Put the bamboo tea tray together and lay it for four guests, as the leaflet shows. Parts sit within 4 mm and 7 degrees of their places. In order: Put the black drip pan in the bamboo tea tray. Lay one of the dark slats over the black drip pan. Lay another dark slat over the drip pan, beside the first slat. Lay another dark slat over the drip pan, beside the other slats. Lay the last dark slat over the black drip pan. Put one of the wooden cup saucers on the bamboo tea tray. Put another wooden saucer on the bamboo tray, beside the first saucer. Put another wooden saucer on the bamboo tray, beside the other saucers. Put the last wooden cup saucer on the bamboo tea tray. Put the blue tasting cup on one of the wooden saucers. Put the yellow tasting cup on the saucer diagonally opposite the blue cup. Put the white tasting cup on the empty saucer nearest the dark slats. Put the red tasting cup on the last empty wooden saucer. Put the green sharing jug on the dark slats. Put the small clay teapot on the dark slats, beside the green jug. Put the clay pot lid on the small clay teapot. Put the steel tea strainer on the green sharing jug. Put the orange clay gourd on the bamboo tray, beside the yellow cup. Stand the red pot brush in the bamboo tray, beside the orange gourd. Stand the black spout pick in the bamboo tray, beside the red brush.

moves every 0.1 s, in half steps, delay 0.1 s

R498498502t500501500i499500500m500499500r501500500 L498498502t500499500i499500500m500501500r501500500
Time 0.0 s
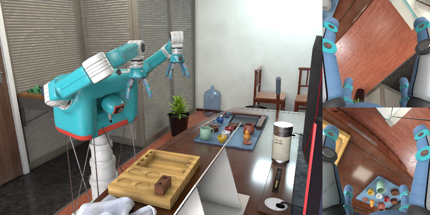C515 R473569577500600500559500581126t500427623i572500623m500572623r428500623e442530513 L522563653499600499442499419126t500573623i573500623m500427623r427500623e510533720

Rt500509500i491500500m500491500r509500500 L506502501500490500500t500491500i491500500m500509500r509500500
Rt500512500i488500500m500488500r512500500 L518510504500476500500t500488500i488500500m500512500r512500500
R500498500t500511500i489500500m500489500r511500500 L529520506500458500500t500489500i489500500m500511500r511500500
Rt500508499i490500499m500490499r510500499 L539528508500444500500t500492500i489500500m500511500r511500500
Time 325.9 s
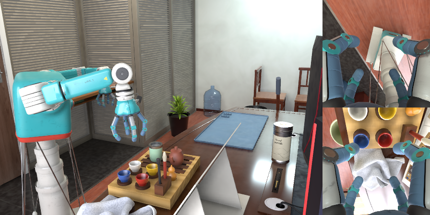C515 R473584477508599494535491407070t500459623i541500624m500542623r458500623e398549475 L406613700500600501600500491068t500541623i541500623m500459623r459500623e353567747

done
